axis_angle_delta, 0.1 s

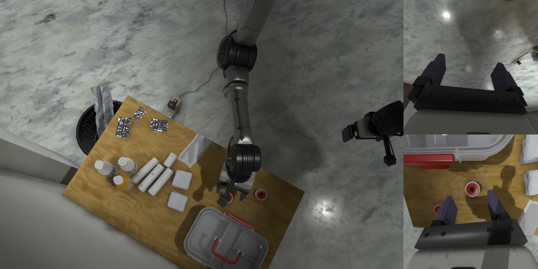R 611 -379 74, 41 -15 -90, -35 -94 0, 63. L 447 40 90, 0 0 -100, 0 -100 0, 94. Base. Camera 693 -465 1054, -26 0 -97, 2 100 -1

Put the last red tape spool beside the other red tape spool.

right position: 0.3 -0.2 -1.0
left position: 0.0 0.0 0.0
base: 0.0 0.0 0.0
